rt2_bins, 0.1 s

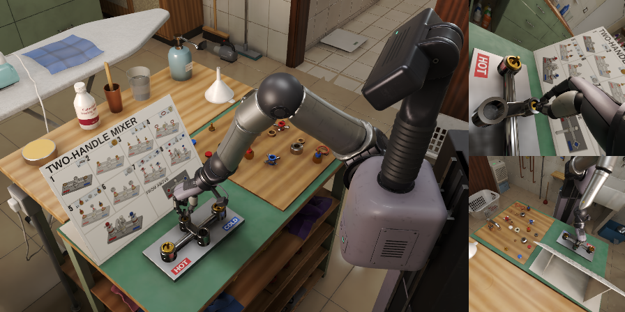R 513 -153 78, 8 2 -100, 99 12 8, 0, tips 13 32 105, 14 48 106, 6 37 56, -8 35 50. Base. Camera 302 625 1000, 7 -74 -67, -100 -9 -1

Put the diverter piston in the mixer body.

0 128 128 128 128 128 128 254 128 127 128 128 130 128 128 128 128 128 128 128 128 128 128
